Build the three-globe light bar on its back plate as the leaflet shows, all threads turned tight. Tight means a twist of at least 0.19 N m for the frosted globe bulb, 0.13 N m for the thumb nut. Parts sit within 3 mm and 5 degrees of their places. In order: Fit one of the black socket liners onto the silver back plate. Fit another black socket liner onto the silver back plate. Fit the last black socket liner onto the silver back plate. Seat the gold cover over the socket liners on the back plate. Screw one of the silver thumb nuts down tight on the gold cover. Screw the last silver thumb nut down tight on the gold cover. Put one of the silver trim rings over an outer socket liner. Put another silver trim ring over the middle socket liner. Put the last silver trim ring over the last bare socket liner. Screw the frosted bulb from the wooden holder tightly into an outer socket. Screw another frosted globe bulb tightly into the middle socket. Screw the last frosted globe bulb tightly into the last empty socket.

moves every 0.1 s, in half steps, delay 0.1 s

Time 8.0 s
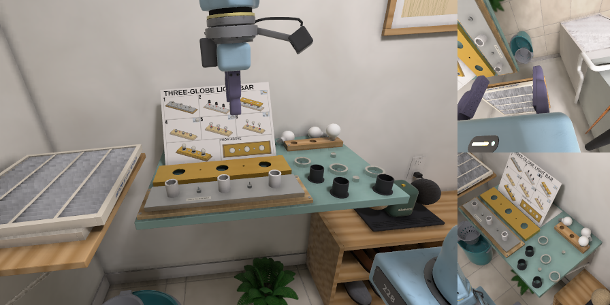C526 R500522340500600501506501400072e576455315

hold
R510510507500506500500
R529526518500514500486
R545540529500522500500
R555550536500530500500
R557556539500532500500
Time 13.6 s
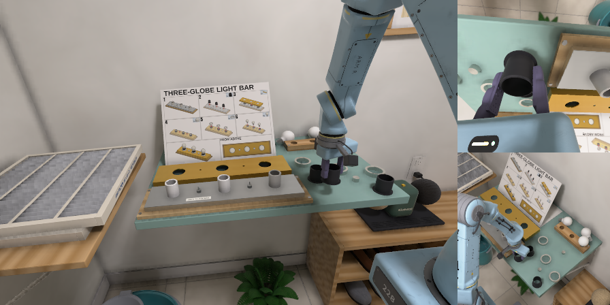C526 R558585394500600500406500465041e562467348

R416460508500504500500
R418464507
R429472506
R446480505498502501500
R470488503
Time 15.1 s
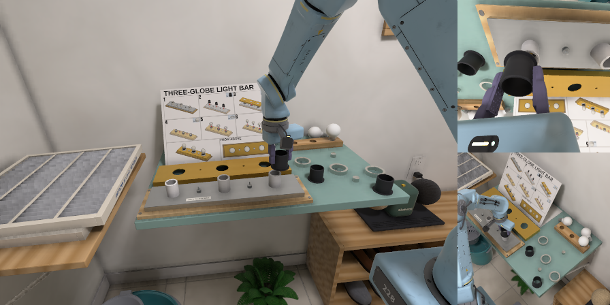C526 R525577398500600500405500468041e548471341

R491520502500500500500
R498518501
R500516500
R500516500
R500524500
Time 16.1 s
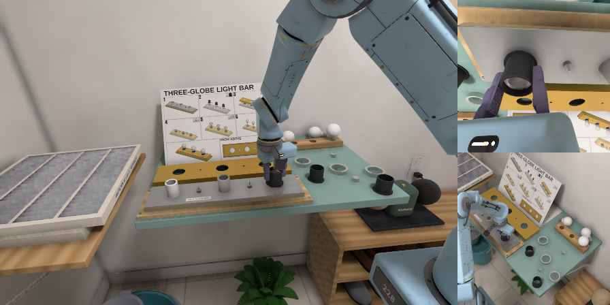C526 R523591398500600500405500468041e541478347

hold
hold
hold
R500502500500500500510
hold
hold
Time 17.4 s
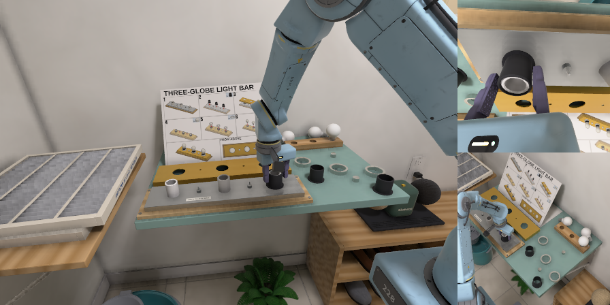C526 R522590398500600500405500468051e541478346

R536446511
R569464521
R589488528
R596508530
R597520529
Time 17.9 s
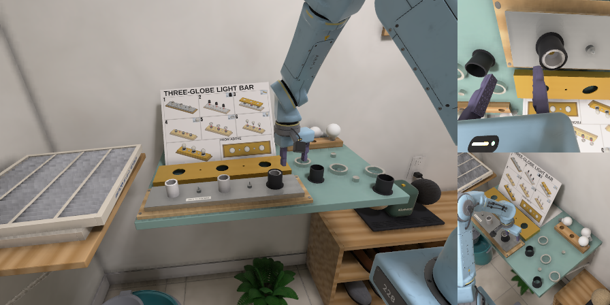C526 R541582403500600500405500468058e553471349

R595520529
R585518526
R566516520
R534508509
R511502504
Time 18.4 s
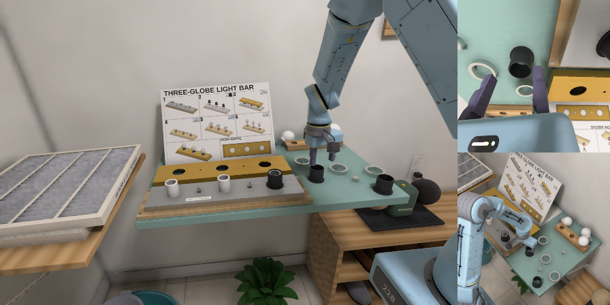C526 R560587409500600500405500468058e560472357

R500500500
hold
R500502503
R492512516
R488526527
R490546520
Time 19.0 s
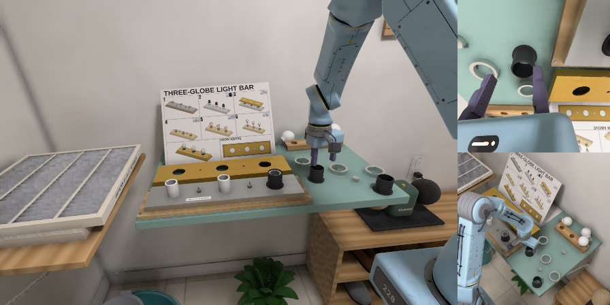C526 R559589411500600500405500468058e559474361

R496556508501500502500
R501546502
R503530500502500499489
R503514500
R504504502
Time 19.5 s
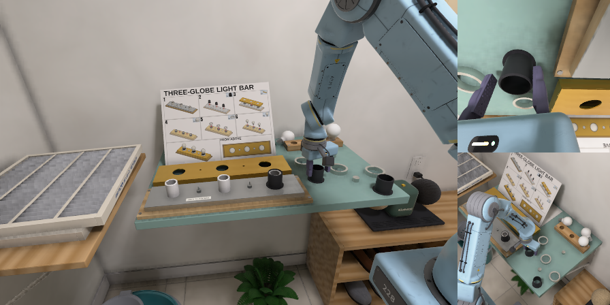C526 R559600413500600500405500467054e557480368

hold
hold
R500500500500500500460
R500500500500500500460
R500500500500500500460
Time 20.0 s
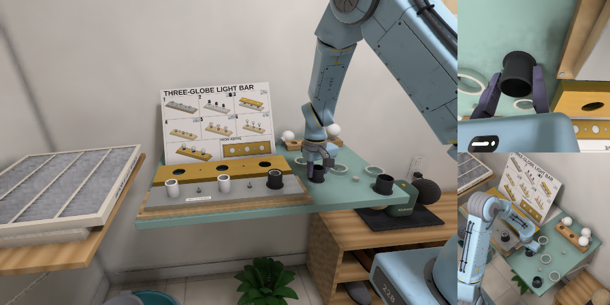C526 R559600413500600501405500468042e558480368

R500500500500500500490
R500500500500500500490
R500500500500500500490
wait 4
R497470500
R490440497
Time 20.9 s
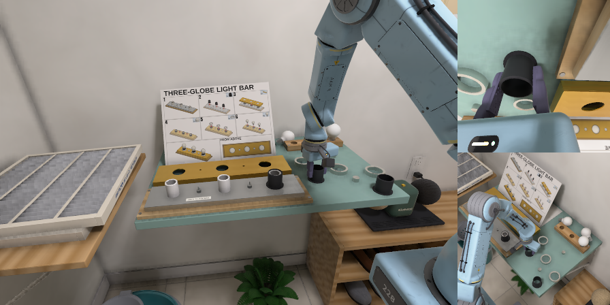C526 R559597413500600500405500468041e558479366

R467426490500498500500
R441426485e483470435
R421430479498498501500e476476435
R415440477
R407454477500498500500
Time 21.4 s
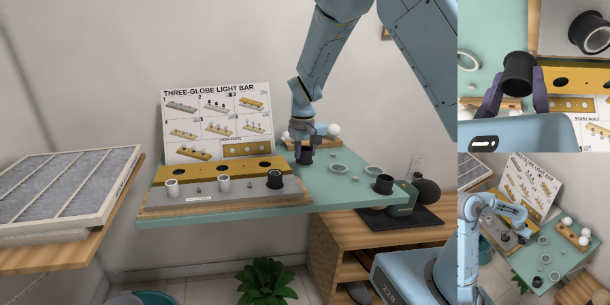C526 R545579410500600500406500466041e555472353

R401464475500498500500
R398478475500498500500
R398492475500498500500
R397506473
R398514475500496500500
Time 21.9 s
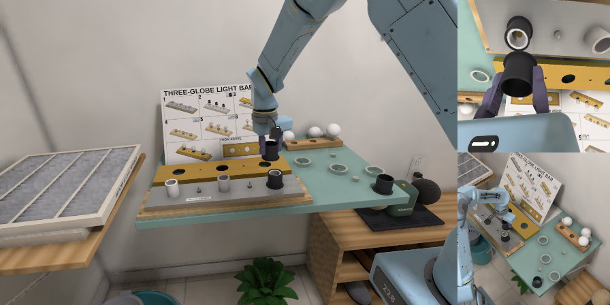C526 R518573403500600501406501465041e546473343

R413518478
R433518481
R463510491
R488504497
hold
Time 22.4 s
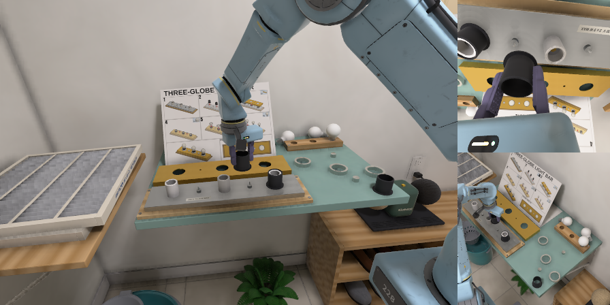C526 R499577399500600501407501464041e535480340

hold
R482500496
R461500492498500501500
R446504488
R445506487
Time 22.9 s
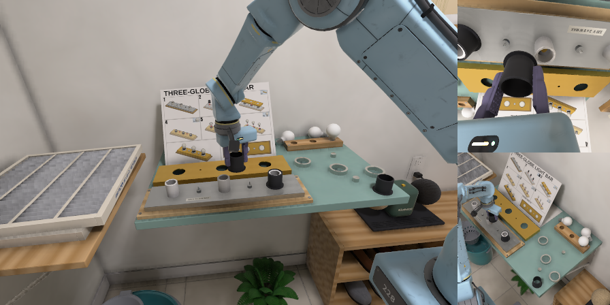C526 R494577398500600500407500464041e533481340

R456514488
R474522495
R489522498
R497516500
R500514500
